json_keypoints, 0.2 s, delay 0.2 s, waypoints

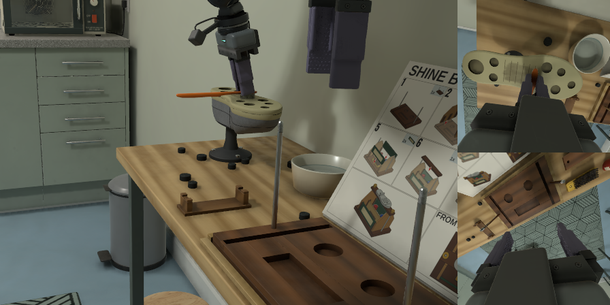R 299 -179 291, 0 0 -100, 0 -100 0, 94. L 275 381 174, 24 9 -97, 32 -95 0, 12. Base. Camera 137 -757 367, 9 96 -28, 100 -8 4
{"right": {"points": [299.1, -178.7, 411.4, 299.1, -121.7, 291.4, 299.1, -235.7, 291.4]}, "left": {"points": [245.9, 370.5, 289.6, 280.1, 365.9, 173.6, 269.9, 396.0, 173.7]}, "base": [0.0, 0.0, 0.000]}

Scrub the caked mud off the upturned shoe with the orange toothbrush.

{"right": {"points": [299.1, -179.5, 411.7, 299.1, -122.6, 291.7, 299.1, -236.6, 291.7]}, "left": {"points": [237.8, 393.2, 289.8, 270.0, 392.0, 173.8, 263.4, 411.4, 173.5]}, "base": [0.3, -0.1, -0.001]}
